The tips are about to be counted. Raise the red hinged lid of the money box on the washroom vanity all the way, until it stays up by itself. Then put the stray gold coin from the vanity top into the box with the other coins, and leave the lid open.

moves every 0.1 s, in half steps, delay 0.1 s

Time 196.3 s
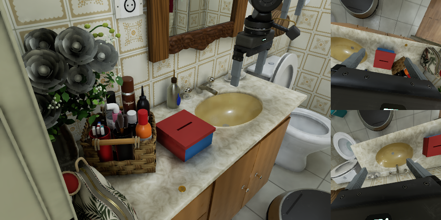C533 R621549490500600500425500433110e689461493 L560573404500600500425500434110e577482348

hold
L499506498501500502500
L496514498504500502500
L489532496511502504500
L483550496516502507489
L476572496522502510500
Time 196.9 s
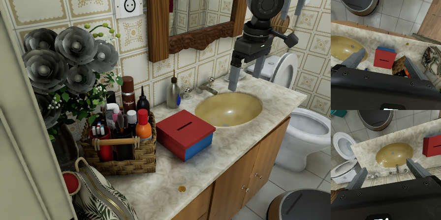C533 R621549490500600500425500434110e689461493 L558579403497600507425502434110e575489342

L472590500526500515477
L468602506527498519500
L468604511525498523488
L469602519523498525500
L471602527522500523487
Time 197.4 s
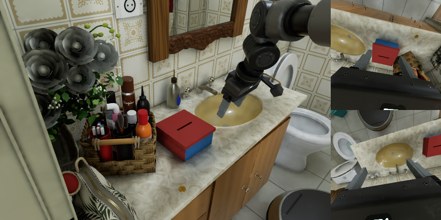C533 R621549489500600500425500433110e689461493 L549605405481594529424505435075e573522327

L475604529523500525500
L479602528525500526488
L481596521526498528500
L479588512529498528496
L479576510530496527500
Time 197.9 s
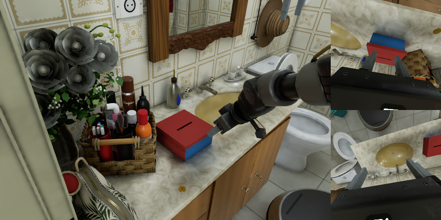C533 R621549490500600500425500434110e689461493 L544631412462579548424503435046e573538326

L479568510530496527500
L482560513529498528500
L486554514527498529500
L490544513521498525500
L495528509514498517500
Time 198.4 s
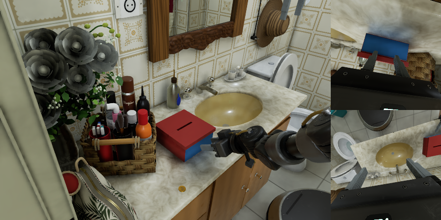C533 R621549489500600500425500433110e689461493 L540647415446555563424501434046e580565325

L500514506509498511500
hold
hold
hold
L498500501
L492500506
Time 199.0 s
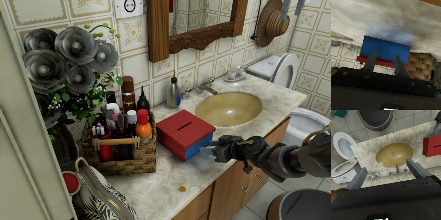C533 R621549489500600500425500433110e689461493 L540649416443550565425500434046e582570326

L487502513
L484504516
L486502517
L489492515
L492482509
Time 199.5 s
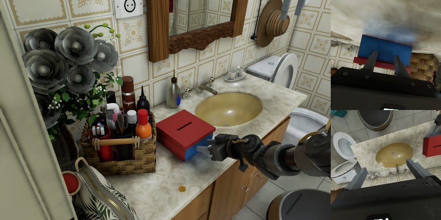C533 R621549490500600500425500434110e689461493 L536649419443550565425500434046e582572327

L495474504
L497468505
L491458511
L486448517499500498500
L480432522495500497500
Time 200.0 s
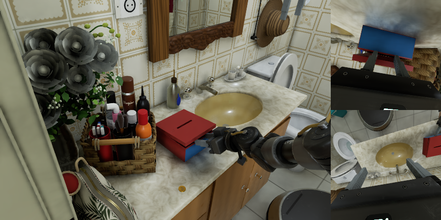C533 R621549489500600500425500433110e689461493 L535641421443550565425500434046e579565327

L478418526491500492500
L473414533489502491500
L467414538488502489500
L460422546488500489500
L453430553488500489500
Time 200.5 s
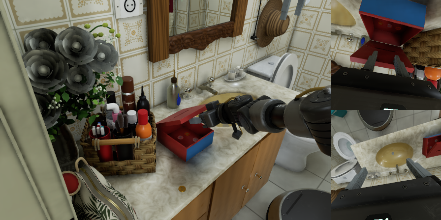C533 R621549490500600500425500434110e689461493 L527620430447559561425500434046e572552330

L445442559487500490500
L441454563487500490500
L438466570487500487500
L440478569487500487500
L446488563488500492500
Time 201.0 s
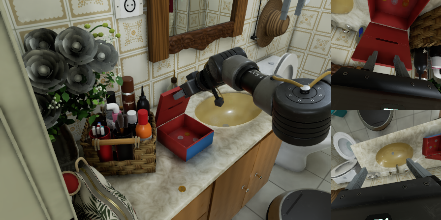C533 R621549489500600500425500433110e689461493 L512607446453570554425501434046e563563353

L456498553489500493500
L468504540492500494500
L476504528495500497500
L484504518
L489504512497500500500
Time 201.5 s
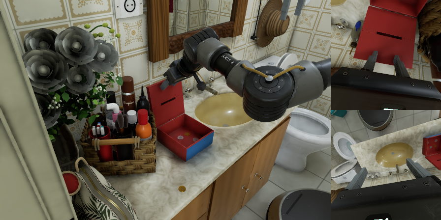C533 R621549490500600500425500434110e689461493 L503607458457576549425500434046e559565370

hold
hold
hold
L512500498497500500500
L525504492494502500500
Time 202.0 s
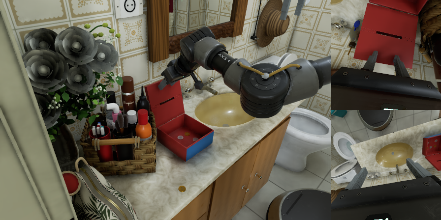C533 R621549489500600500425500434110e689461493 L502608459457577548425500434046e559565371

L544508481490504501500
L560516466486506499500
L563526442483504496500
L558538420484502493500
L543546404485502489500
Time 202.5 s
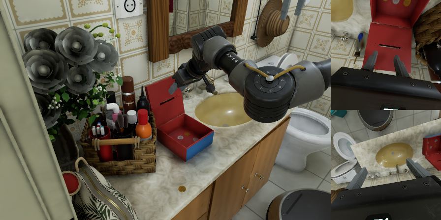C533 R621549490500600500425500433110e689461493 L515612449460582540423493437046e560564362

L530548396486500483500
L519548392487498482500
L514548395487498482500
L511548392486498480500
L507550393483496480500
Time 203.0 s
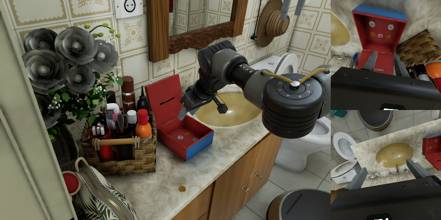C533 R621549489500600500425500434110e689461493 L521625422472591530423497437046e565559345

L501554395480496480500
L496560399480496480500
L488564405482496481500
L484570409480498483500
L482570416480498483500
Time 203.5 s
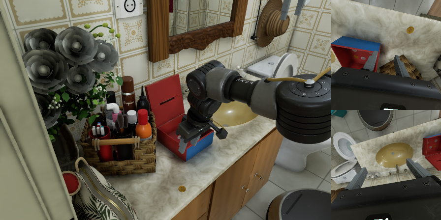C533 R621549489500600500425500434110e689461493 L520640395488598514424500435046e566559342

L484564425483498486500
L488552439485498489500
L491538455489498493500
L495522473493500495500
L498512486
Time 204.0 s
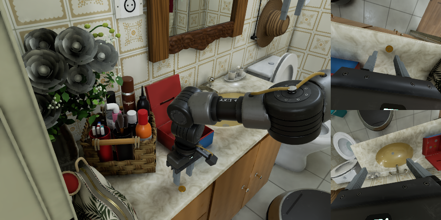C533 R621549489500600500425500433110e689461493 L516654379499600501425500433046e565564349

L499504493497500500500
hold
hold
L500512497
L500524494
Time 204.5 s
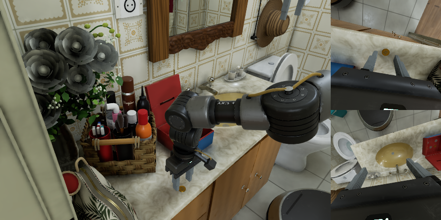C533 R621549490500600500425500434110e689461493 L516655378500600500425500434046e565565350

L502526496
L502522499
L500518500
L500512500
L501506502
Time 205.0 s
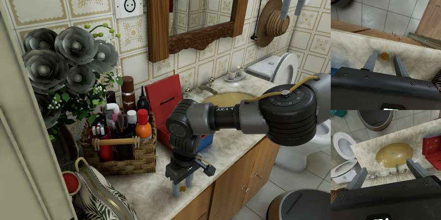C533 R621549489500600500425500433110e689461493 L516661377500600500425500434046e565568351

hold
L500502500500500500460
L500502500500500500460
L501502502500500500460
L501502502500500500460
L500502500500500500472
